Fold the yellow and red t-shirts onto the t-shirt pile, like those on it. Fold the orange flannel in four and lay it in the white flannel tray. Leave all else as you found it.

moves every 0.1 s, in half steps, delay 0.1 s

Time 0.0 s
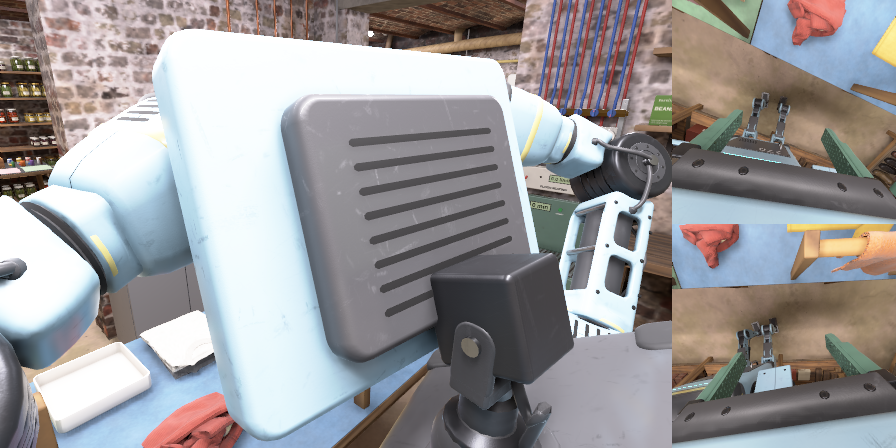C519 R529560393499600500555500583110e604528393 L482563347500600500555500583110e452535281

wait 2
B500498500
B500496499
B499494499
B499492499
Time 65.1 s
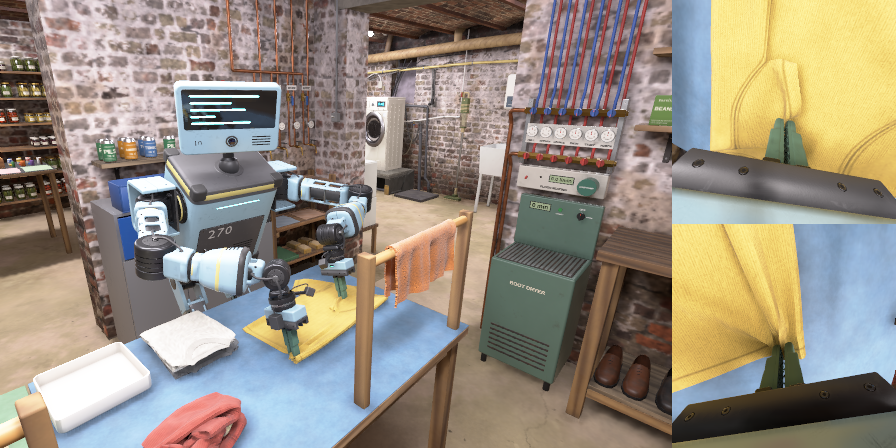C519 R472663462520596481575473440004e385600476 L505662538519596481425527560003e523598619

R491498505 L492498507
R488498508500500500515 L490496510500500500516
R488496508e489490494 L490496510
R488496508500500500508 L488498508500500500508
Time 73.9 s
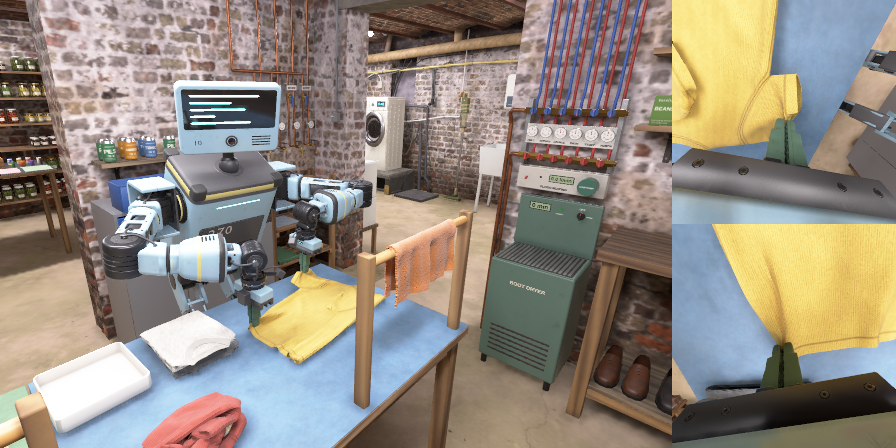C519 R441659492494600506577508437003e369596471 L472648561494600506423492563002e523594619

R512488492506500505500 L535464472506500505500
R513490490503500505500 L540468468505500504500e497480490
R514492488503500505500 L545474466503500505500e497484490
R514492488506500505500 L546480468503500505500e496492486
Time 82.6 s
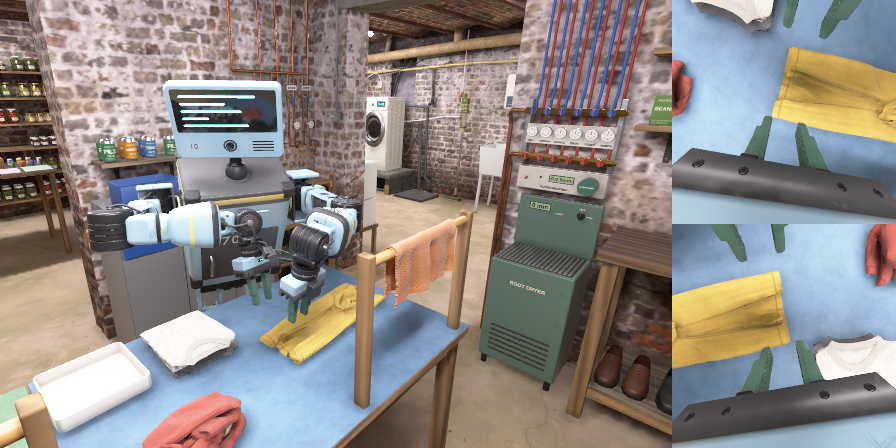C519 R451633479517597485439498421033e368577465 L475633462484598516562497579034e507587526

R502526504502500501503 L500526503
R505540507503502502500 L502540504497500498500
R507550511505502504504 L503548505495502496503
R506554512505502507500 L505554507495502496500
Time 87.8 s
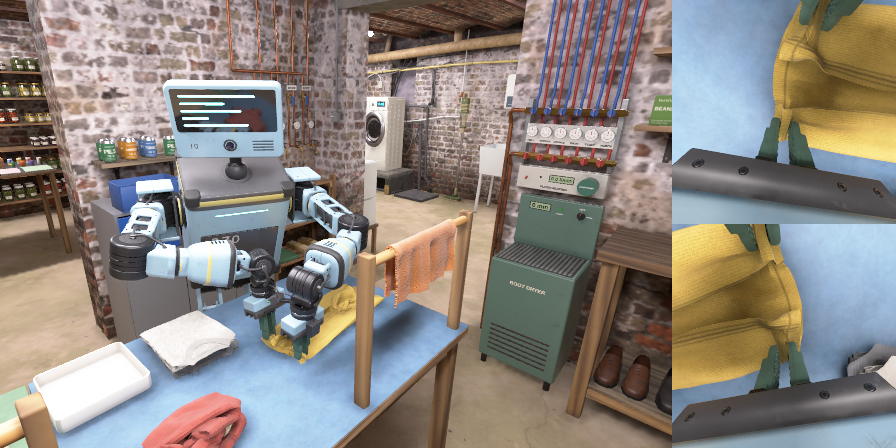C519 R453664483507599493437499422013e377594465 L476663464492599507563500577014e512602530

hold
R498504499500500500496 L500502500500500500495
hold
hold
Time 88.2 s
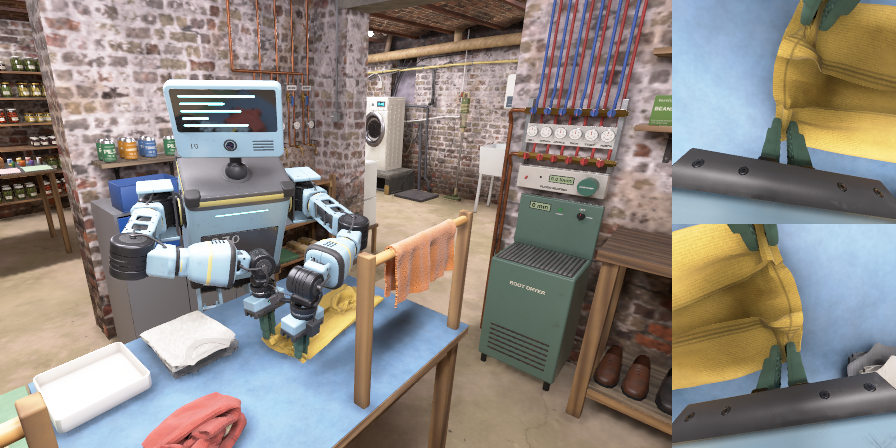C519 R453664483508599493437499422010e376594465 L476663464492599507563500577010e512602530

hold
R500504500500500500497 L501502498500500500497
R501504498500500500497 L501502498500500500497
hold
R498506499
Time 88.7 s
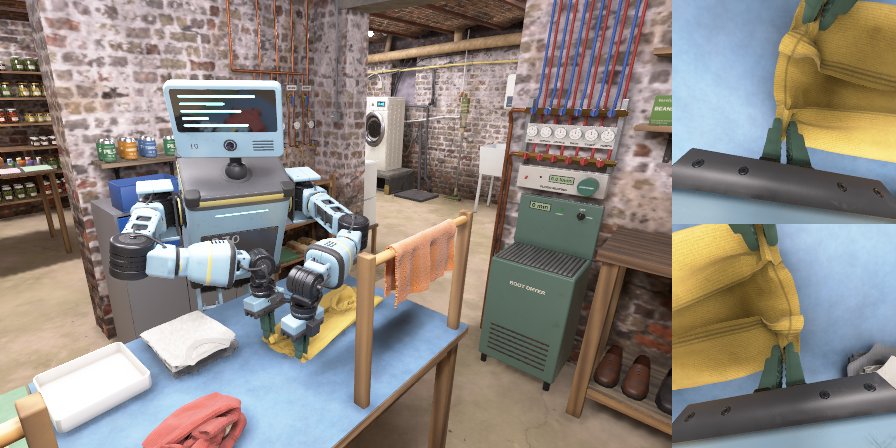C519 R453664483508599493437499422006e376594465 L476663464492599507563500577008e512602530

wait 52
R498492499499500502500 L500490500499500502500
R497476498496502505500 L498476499498500503500
R497458498495502506490e509466502 L497458495496498505500
R497444498495500506500e506458502 L494446495496500505500
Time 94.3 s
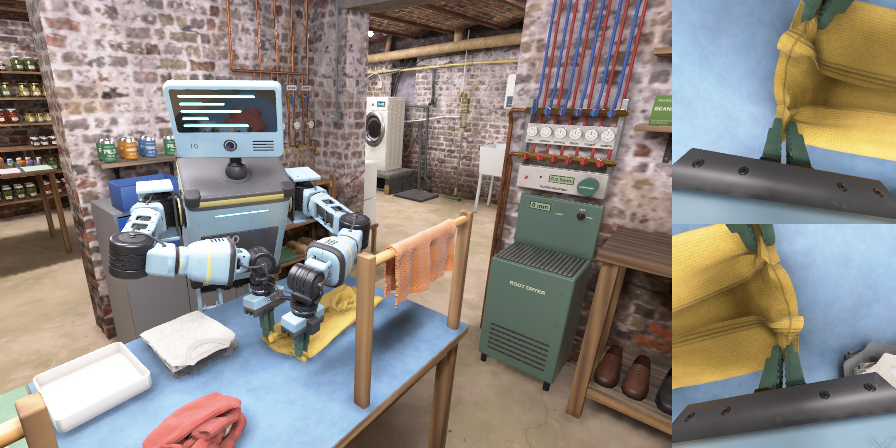C519 R453660483506599491436497423005e377590465 L476660464491599505563502578008e514600531

R495438493495500506500e503458502 L495440493495500506500
R493438492492500507500 L495440491492500507500
R492440491492500507500 L493442492492500507500e507470501
R493438489495500506500 L492438491495500506500
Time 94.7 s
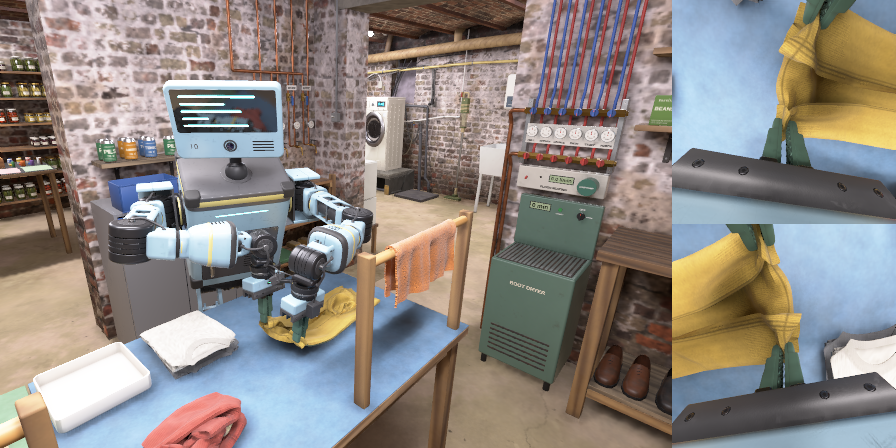C519 R451647482501599486437490423005e378581466 L474647462486599501563508577008e516594531

R492440488495500506500 L490438490495498506500
R492440488493500505500 L492440488495498506500
R493440489493500505500 L493438489495500506500
R495440491495502506500 L492440491493500505500
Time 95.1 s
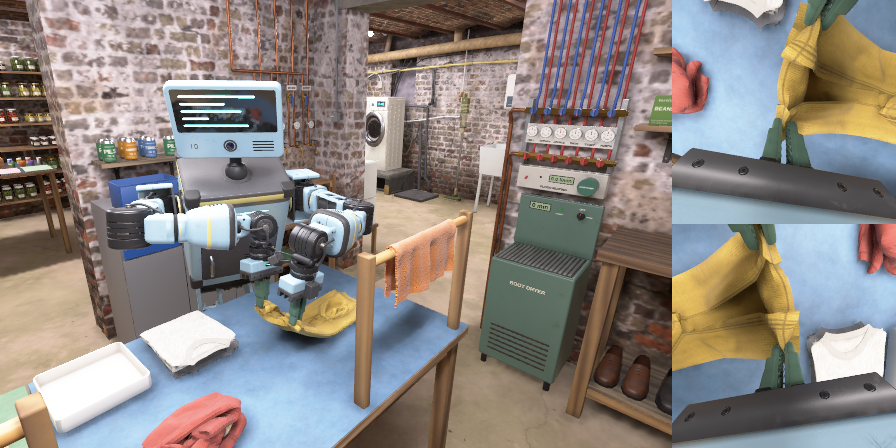C519 R450635480498598483437485424005e377576467 L473635460482598497562513578008e515589531

R495438491495502506500e506458512 L493438492493500505500
R493440492493500505500 L493438492495500506500
R493440492493500505500 L495438491495500506500
R493440492495500506500 L495440491495500503500e491470498
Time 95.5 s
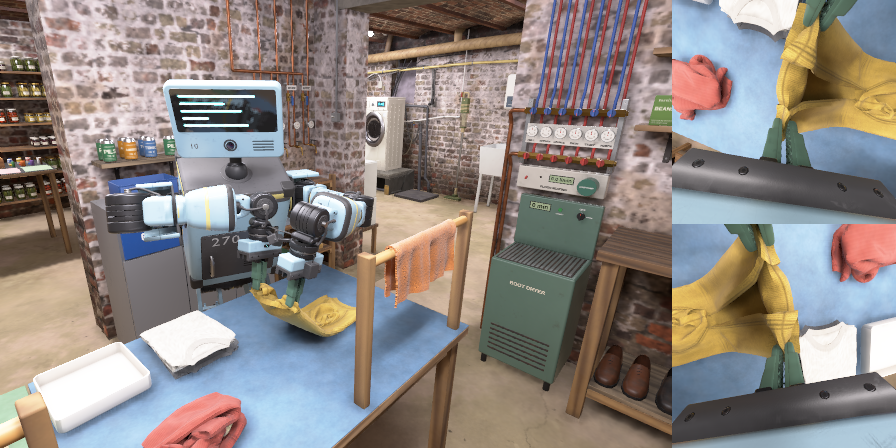C519 R448621478494597478437479425005e377567469 L471621458478597493561520577008e515584531

R496438492495500506500 L495440493495498503500e495462503
R495440493493500505500e504452521 L494440495495498506500e493468502
R495452496493502505500e501448524 L497450495496500505500
R498468496e502466517 L498468496498500503500
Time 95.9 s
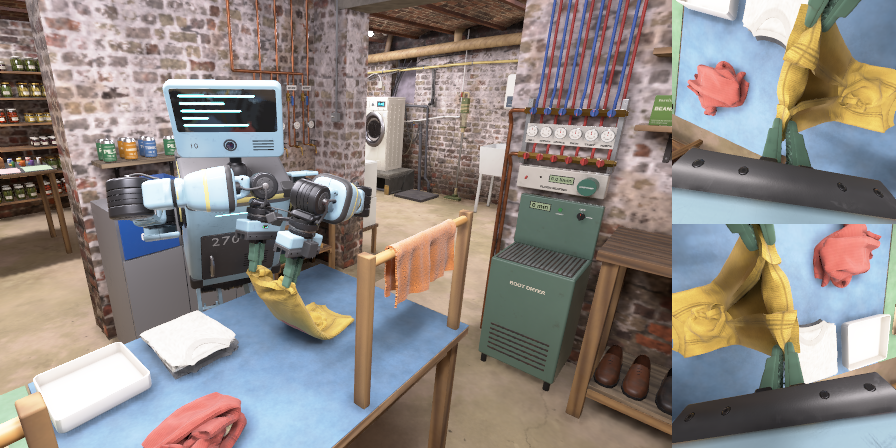C519 R447608476490596475438474426005e378559472 L470607457475596489559525576008e513576531

R500482497499500502500e499484507 L498482496
hold
L500500500
R500500500
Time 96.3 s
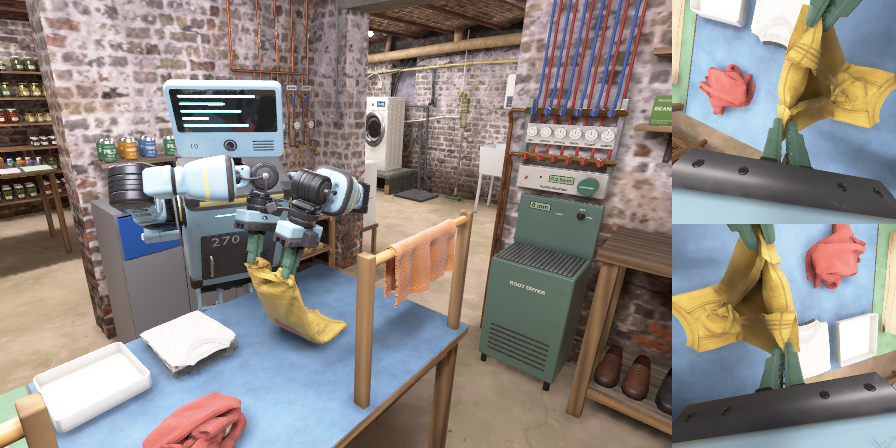C519 R447603476488596473439472426005e378554475 L470603456473596488559526576008e512574531

hold
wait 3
R495508493499500502500 L495510493499500502500
R490520487498500503500 L490520487496500502500
R485532480493500505500 L486532482493500505500
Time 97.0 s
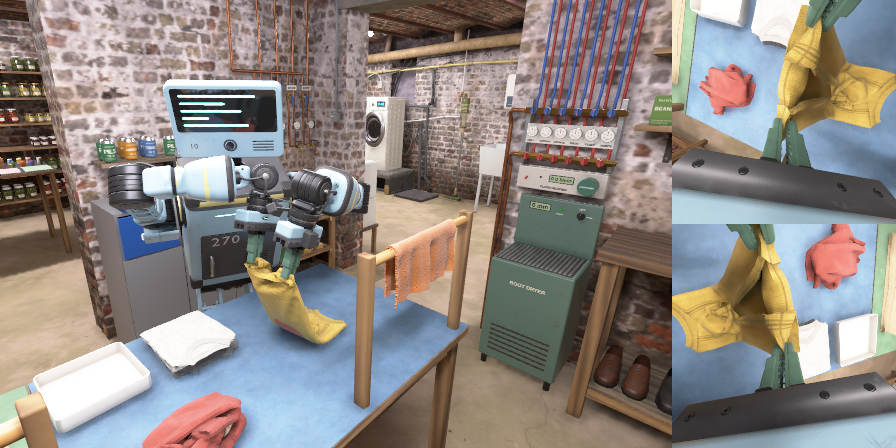C519 R446604475488595473439471426005e378554474 L469603456473595487559527576008e512575531

R483540476492500507500 L483540479492500507500
R485546480492500507500 L485546480491500508500
R487548484492500507500 L488548483491500508500
R492548488492502507500 L493550489495500506500
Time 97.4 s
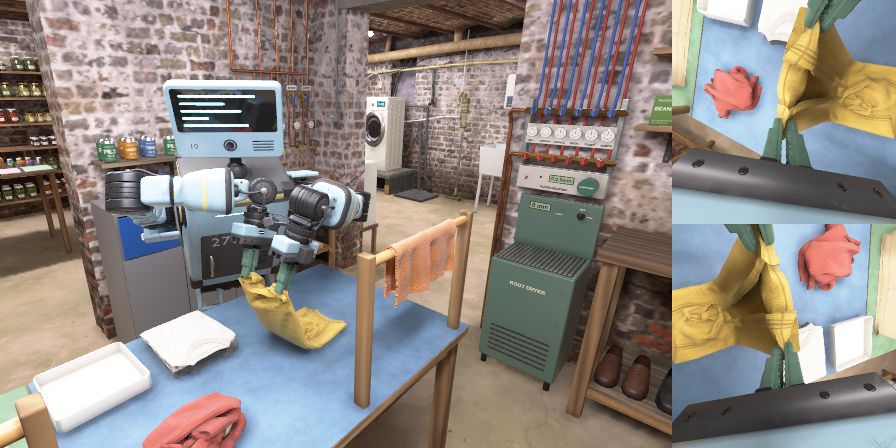C519 R443614470483593467440464428005e377559472 L466613451468593481557535574007e513583530

R497550495495502506500e511518496 L495552493496500505500
R497552498496500505500e514516498 L497552495495498503500
R500550500498500503500 L500548500496498505500
R510532513 L512532514499500502500
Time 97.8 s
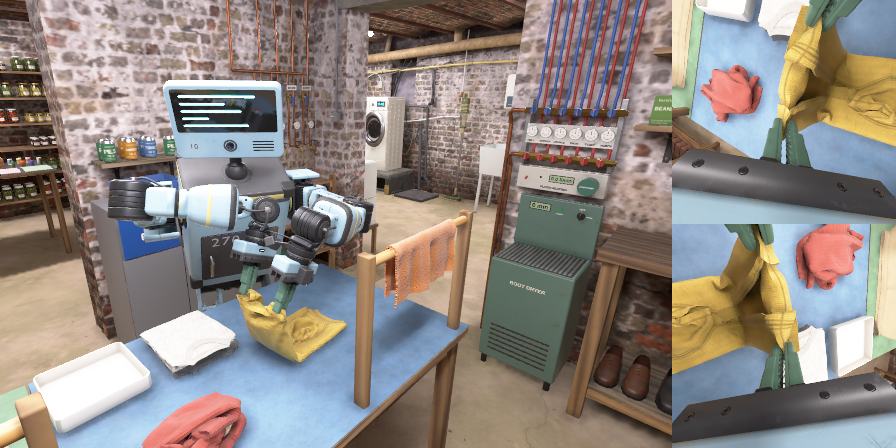C519 R442625469479591464441459430005e380563471 L465625449465591478555540573007e515591531

R522514527501500498500 L523514529501500498500e533502523
R530502539 L530504539502500497500
R532500543502500497500 L532500543502500497500
R532500543502500497500 L532502543504502498500
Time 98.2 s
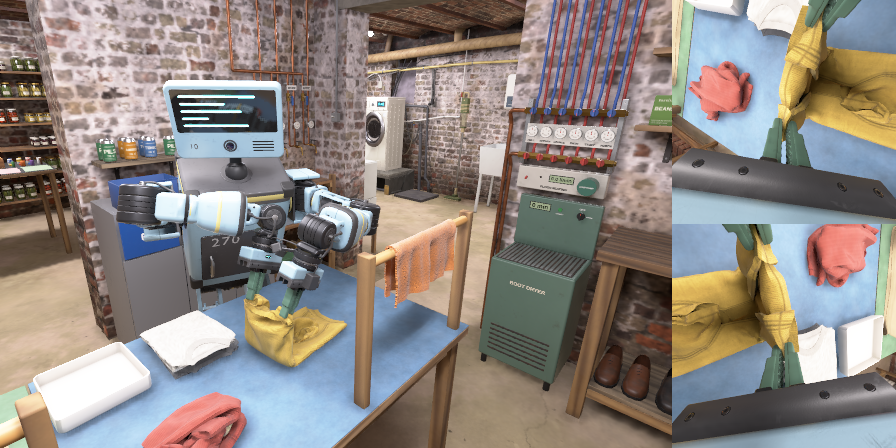C519 R447628476480591465441460430005e386565473 L470628456466591478556538573007e523592537

R533500542504500495500 L533500542504502498500
R533504542 L533504542502500497500
R532508543504498498500 L532508543504500495500
R532512543505498497500e535504517 L531512542505500497500
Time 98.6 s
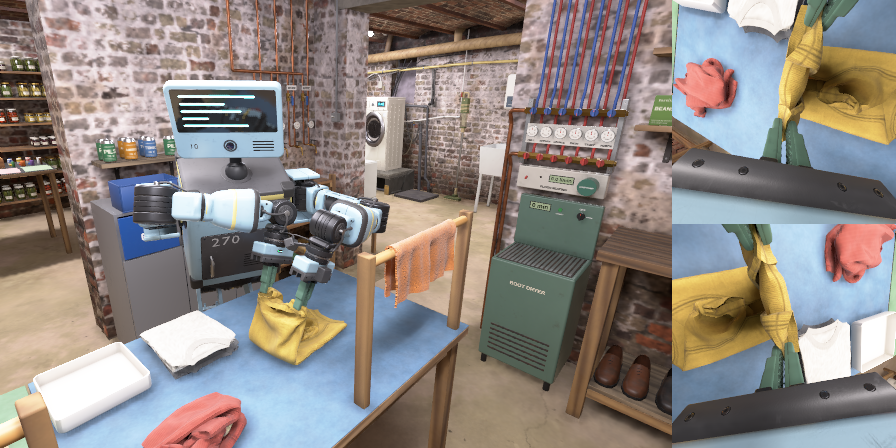C519 R454629485482593467440463429005e394566476 L477628466468593480557536574007e531593544

R532516540504500495500 L532516540505500497500e528500532
R530520539504500495500 L530520539e526500531
R530522539504500495500 L530520539502502497500
R529522538504500495500 L530524539505502497500
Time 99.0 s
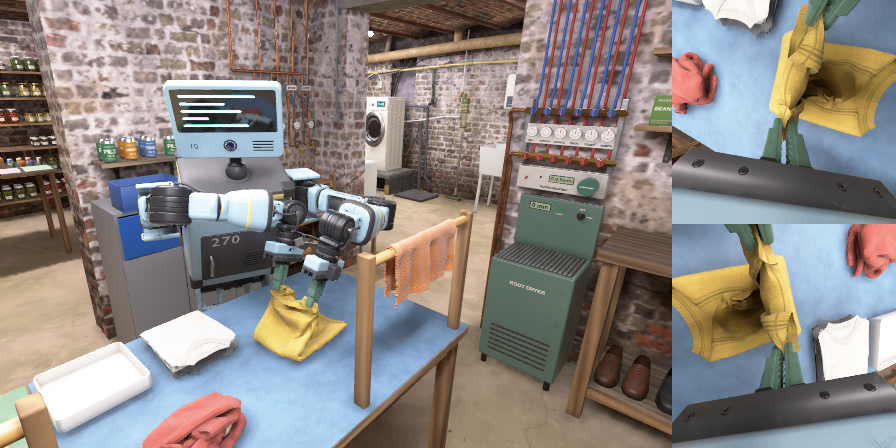C519 R460632493485594469440467428005e399567479 L483631473470594483558532575007e536593550

R529524538 L529526538505500497500
R528530535504500498500 L527530537505500497500
R525534533505500497500 L527532534
R524536531 L525536530502500497500
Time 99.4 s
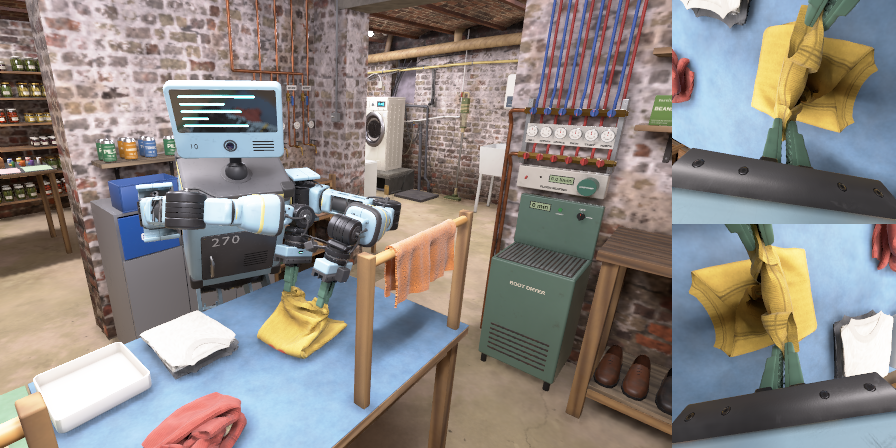C519 R467638502487595472439470427005e408573483 L490638483472595487559528576007e542596559

R522536527502498497500 L522538527504500495500
R517530521502498497500 L517530521
R510524513502500497500 L510522516501500498500
R505514507 L504512508
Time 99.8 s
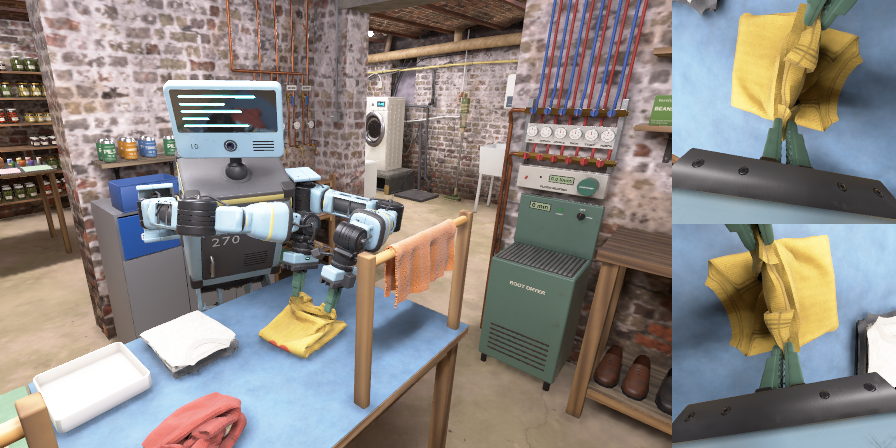C519 R471645507489596474439473426005e411577485 L494645488474596488560526576007e544599563

hold
hold
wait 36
R502500501 L502502501
R503508505 L505508504
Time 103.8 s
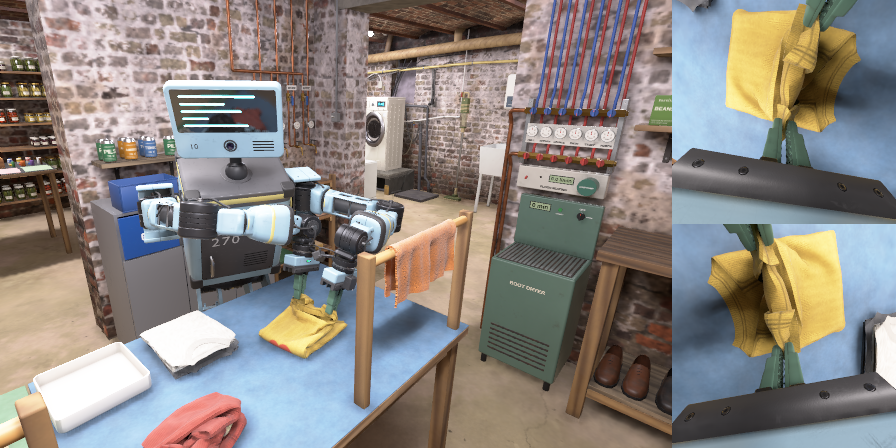C519 R472647508490596474438474426005e412578485 L495646489475596488560525576007e544599564

R505516509 L507516508
R508526512 L508526512
R510532513e513536506 L510534513e504508514
R510538510e512544504 L510538510e504508511
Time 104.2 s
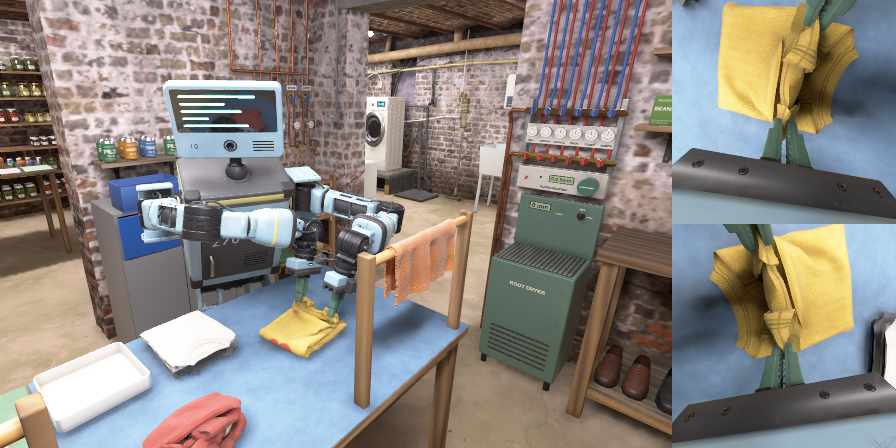C519 R473651510489596474438474426005e414580487 L496651491475596488560525576007e545601566

R507538508e508542503 L507538508
R503530505e506540502 L503532505
R503520502e500530500 L503522502
R502512501
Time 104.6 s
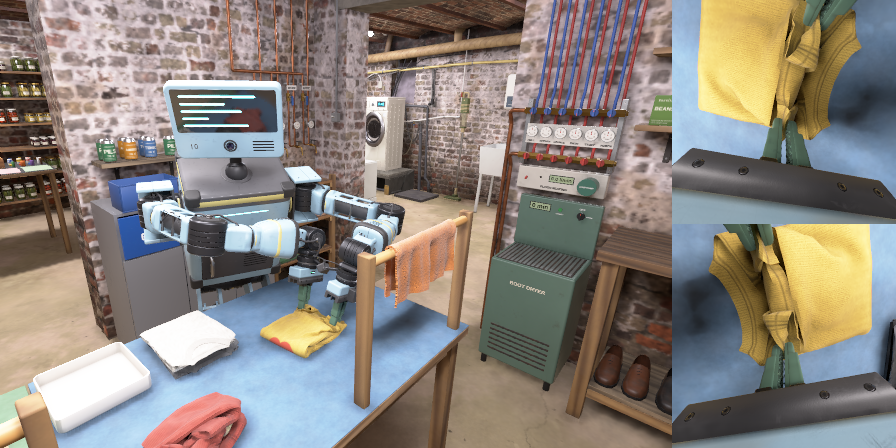C519 R475659512489596474438473426005e415589487 L498658492474596488560525576007e545603568

L500502500
hold
hold
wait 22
R500500500500500500510 L500502500501500498504
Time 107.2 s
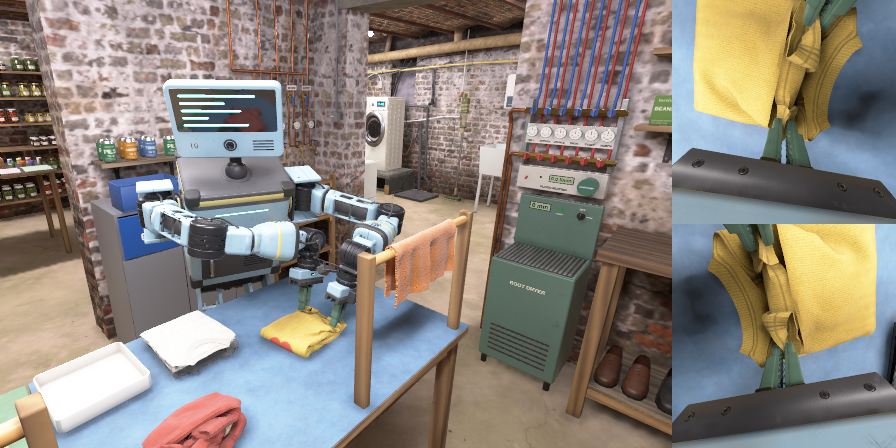C519 R475659512489596474438473426005e415591487 L498659492474596488560525576007e545604568

R500500500501500498518 L500500500501500498515
L500500500501500498500
R500500500501500498515 L498498499501500498515
R500498500502500497500 L498498499504500498500
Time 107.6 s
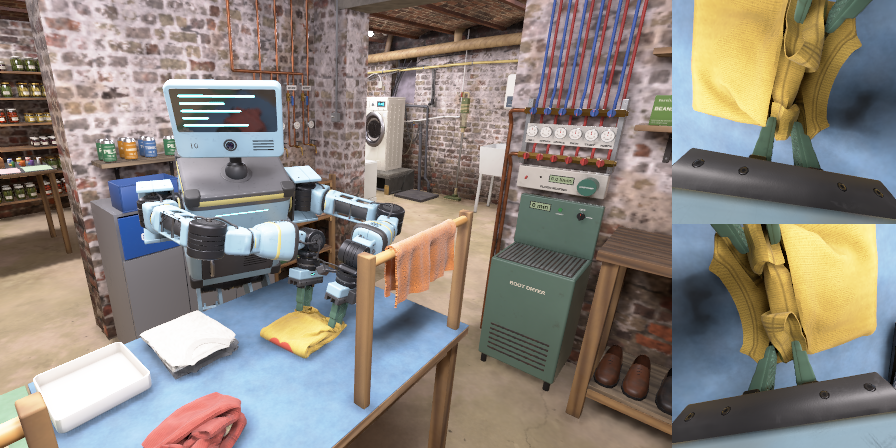C519 R475659512490596475438474426029e415591487 L498659493476596489560524576029e545603568

R500498500502500497508 L500498500504500498508
hold
hold
hold
hold
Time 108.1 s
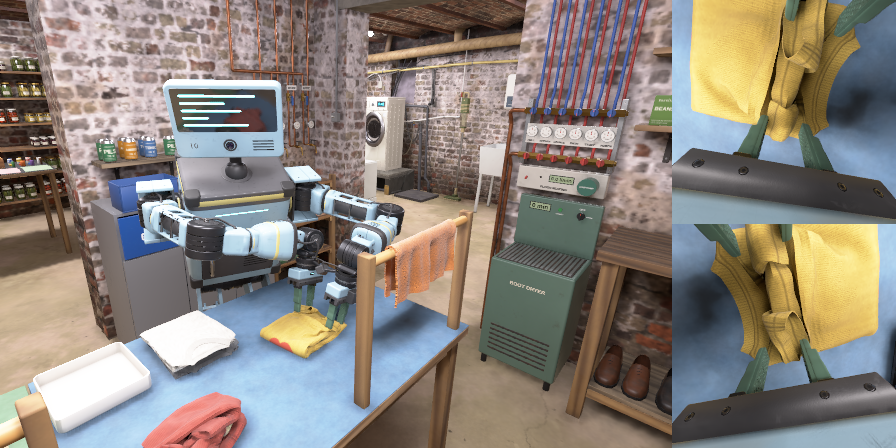C519 R475659512492597476438476425044e414591486 L498659492477597491560522577044e545603567

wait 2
R502500501503500500500 L502500501501500498500
R508500509507500495500 L508500509504502495500
R514498518510500490500 L515498517509502492500
R520496529514498486500 L522496527515500484500
R525494535519498482500 L524494534519500482500
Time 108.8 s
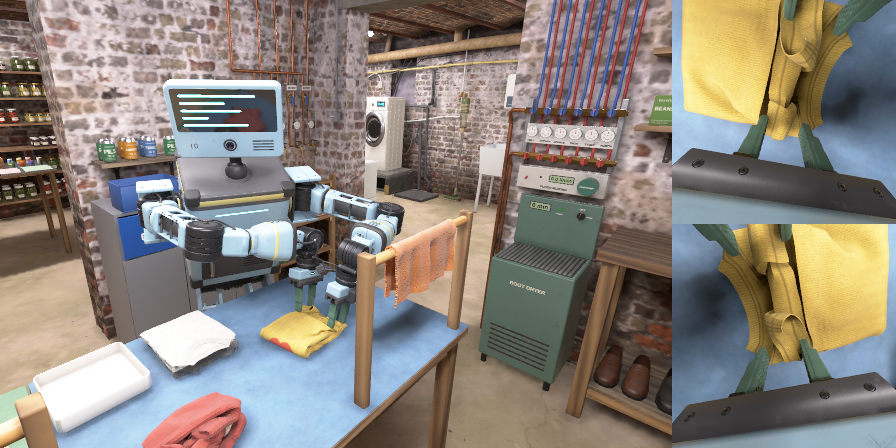C519 R476659514495598481437482424044e414592486 L499659494480598495562517577044e545602567

R524486531519498482500 L524486531519502482500
R518476522515500484500 L518474522515502484500
R505462507 L503462505
R492454491500500500500 L492454491502500501500
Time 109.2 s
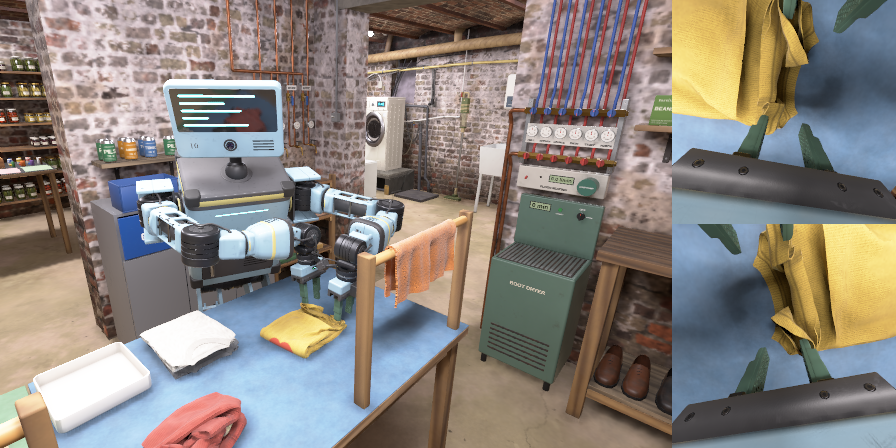C519 R481656520508599493437500423044e411595484 L504655501493599508563498578044e544598565

R485452480 L486454482
R483456476498500503503e483468486 L481456475499500502503
R478464470e478472483 L475464470
R473472463e466480475 L472470465
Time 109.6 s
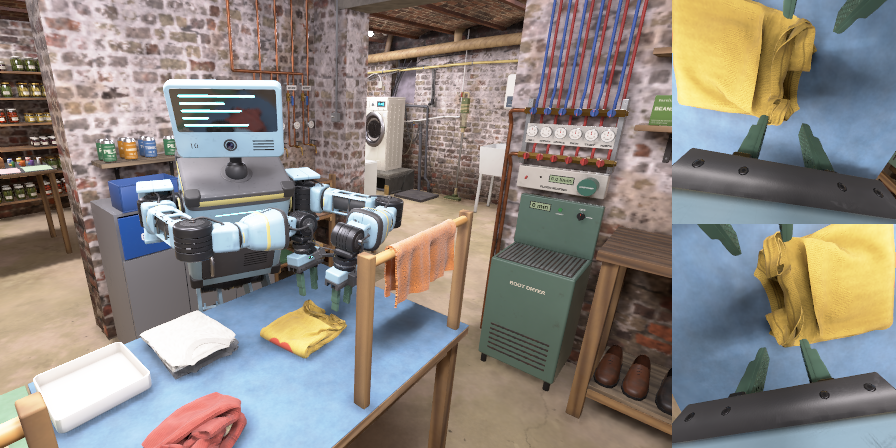C519 R479646517508599493437500423046e408589481 L502645498493599508563498577044e543594561

R470478461 L469478462
R470480461 L469480458
R470486461 L468486460
R470486461 L470486461e470486461
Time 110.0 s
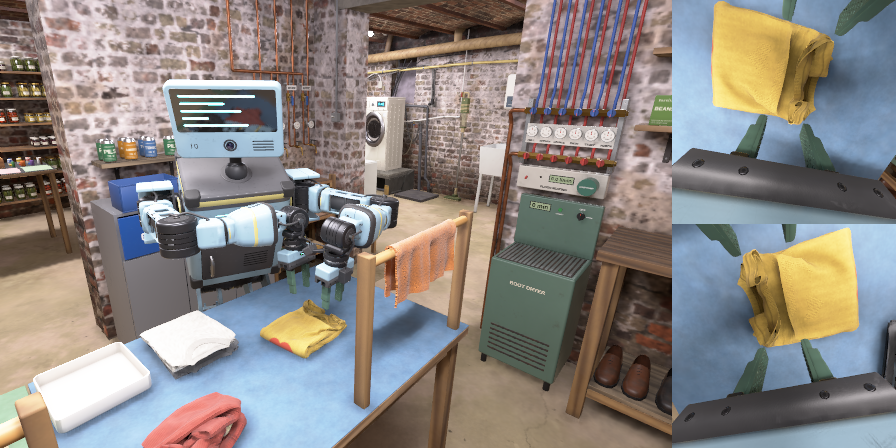C519 R471640508508599493437499422047e398585474 L494639488493599508563499577047e535592550

R468486460 L470486461e469484462
R468486460500500500503 L468484460499500502503
R468486460 L468486460
R468486460 L469488458
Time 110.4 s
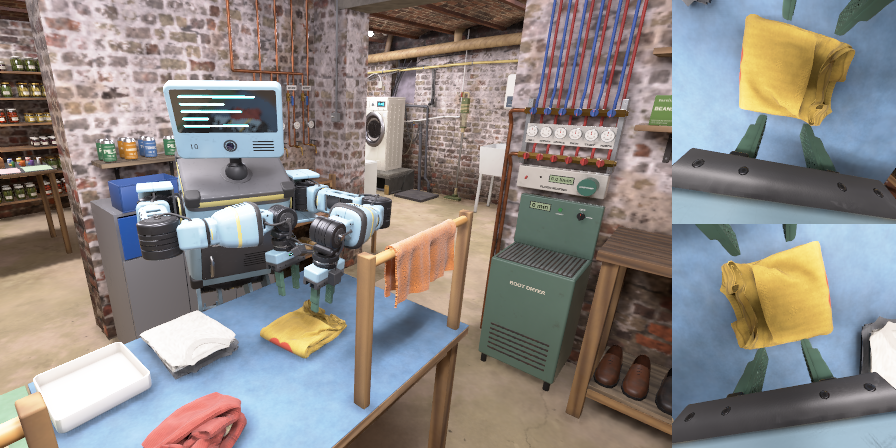C519 R464637499508599493437499422050e389584470 L487636479492599508563499577050e528589541

R469486458 L469488458
R470488461 L470488461
R476490469 L475490467498500499500
R483492476e475492493 L482492478
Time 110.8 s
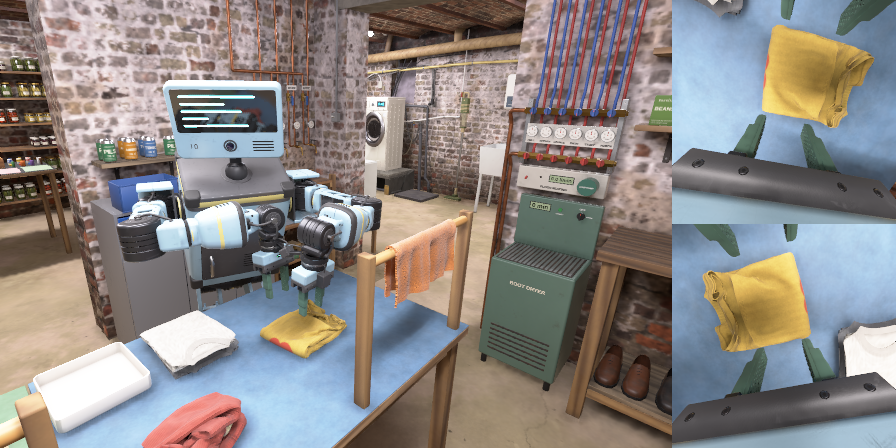C519 R458634490508599493437499423050e381584467 L481633470492599508563499577050e519588534

R492496488e487490497 L490496490
hold
hold
hold
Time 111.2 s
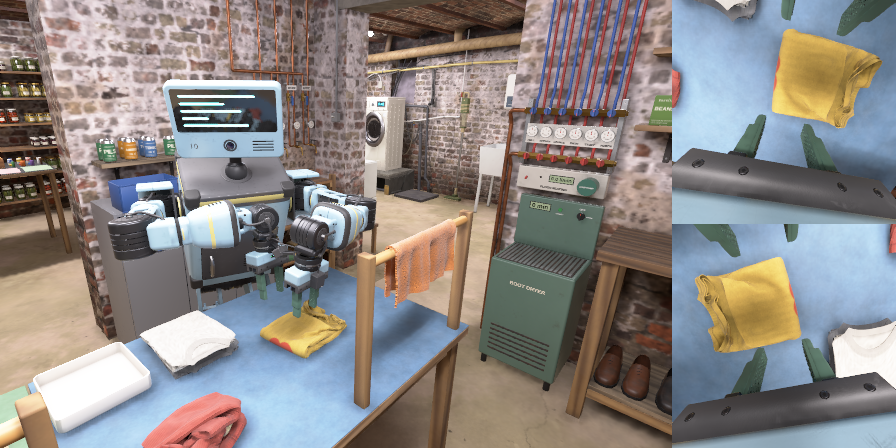C519 R456633487508599493437499423050e379582466 L479632468492599507563499578050e517587533

R497512498501500498500 L498512499501500498500
R494524495505498497500 L496524499504500495500
R489538491508498493500 L491538498508498493500
R486546489509498492500 L490546497509498492500
